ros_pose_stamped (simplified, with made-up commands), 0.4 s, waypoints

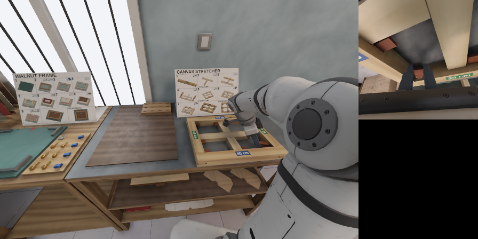R 461 -120 43, -5 -56 -82, 100 -7 -2, 19. Base. Camera 9 166 461, 79 15 -60, 18 -98 0
pose: {position: {x: 0.4609, y: -0.1205, z: 0.0433}, orientation: {x: 0.697, y: 0.653, z: -0.222, w: 0.196}}
gripper: {position: 0.0187}
base: {forward: 0.0000, left: 0.0000, turn_left: 0.000}

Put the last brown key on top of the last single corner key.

pose: {position: {x: 0.4567, y: -0.1307, z: 0.0410}, orientation: {x: 0.701, y: 0.651, z: -0.218, w: 0.194}}
gripper: {position: 0.0174}
base: {forward: 0.0001, left: 0.0000, turn_left: 0.000}
